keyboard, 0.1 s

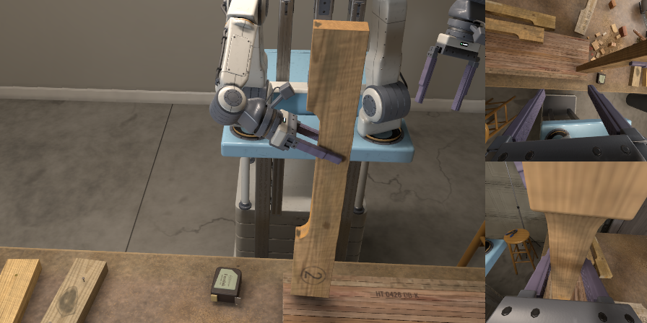R 193 660 915, 91 39 -10, -11 0 -99, 42. L 425 601 1018, -22 92 -31, -96 -27 -10, 80. Camera 2039, 0 60 80, 100 0 0

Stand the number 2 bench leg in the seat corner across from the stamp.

R> s22 e1 x10
